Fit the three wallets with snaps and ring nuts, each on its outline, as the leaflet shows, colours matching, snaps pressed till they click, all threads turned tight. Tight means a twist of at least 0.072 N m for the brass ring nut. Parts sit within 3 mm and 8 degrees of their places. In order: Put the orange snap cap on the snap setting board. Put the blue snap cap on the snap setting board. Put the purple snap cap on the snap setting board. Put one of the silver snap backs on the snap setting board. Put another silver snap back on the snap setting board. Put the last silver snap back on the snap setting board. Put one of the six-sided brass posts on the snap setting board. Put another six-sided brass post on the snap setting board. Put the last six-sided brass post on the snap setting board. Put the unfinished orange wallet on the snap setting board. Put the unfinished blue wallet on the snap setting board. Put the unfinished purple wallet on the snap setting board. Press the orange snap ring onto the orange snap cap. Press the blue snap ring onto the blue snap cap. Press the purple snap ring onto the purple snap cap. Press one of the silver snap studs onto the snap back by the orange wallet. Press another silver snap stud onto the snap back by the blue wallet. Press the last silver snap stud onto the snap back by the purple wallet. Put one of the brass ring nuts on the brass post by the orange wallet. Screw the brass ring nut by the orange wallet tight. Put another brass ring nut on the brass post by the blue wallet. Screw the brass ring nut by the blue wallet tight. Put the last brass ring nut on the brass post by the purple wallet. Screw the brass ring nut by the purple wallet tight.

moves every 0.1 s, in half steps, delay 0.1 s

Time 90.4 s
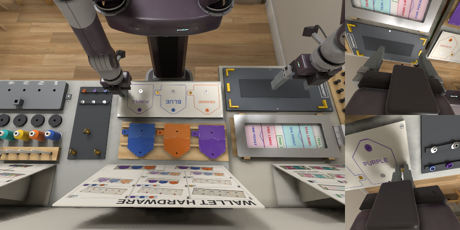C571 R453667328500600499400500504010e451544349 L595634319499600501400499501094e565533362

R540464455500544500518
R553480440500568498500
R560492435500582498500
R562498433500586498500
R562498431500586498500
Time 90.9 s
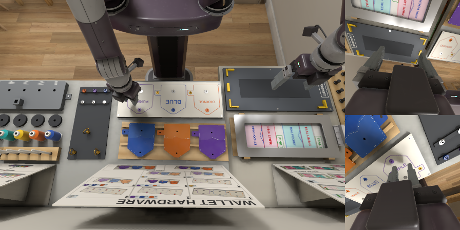C571 R466662314500600499416500555028e459545347 L595634318500600501400500501094e565533362

R562498431498588498500
R562500433498588500500
R562500433498586500500
R558500437498576498500
R549500444498556498500
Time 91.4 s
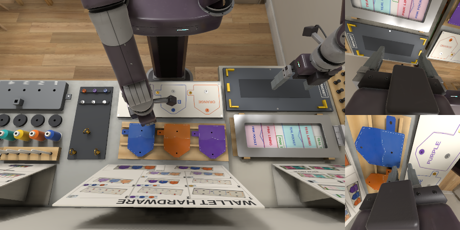C571 R484662294500600499488500599028e468554339 L595634319500600501400500501094e565532363

R534504461498532498500
R516512481498512498500
R504514496
hold
R498500502
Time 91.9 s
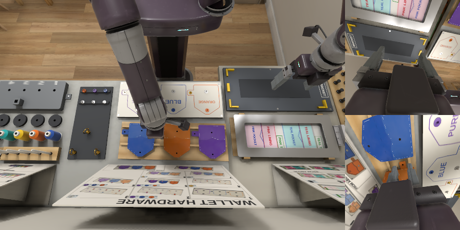C571 R489664288500600499502501600028e470560336 L595634319499600501400499501094e565532363

hold
hold
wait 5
R500510502
R500520502
R500524502
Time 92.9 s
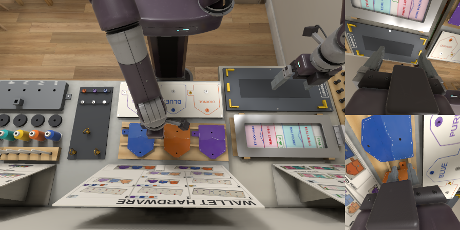C571 R489667289500600499502501600028e471561335 L595634319499600501400499501094e565532363

R498522502500502500500
R498516502
R498510502
R498506502
hold
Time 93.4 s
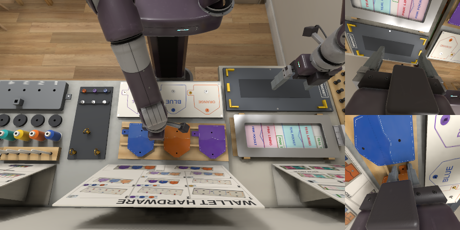C571 R489671288500600499503501600028e471564334 L595634319499600501400499501094e565532363

R498500502
R498500502500500500472
hold
hold
hold
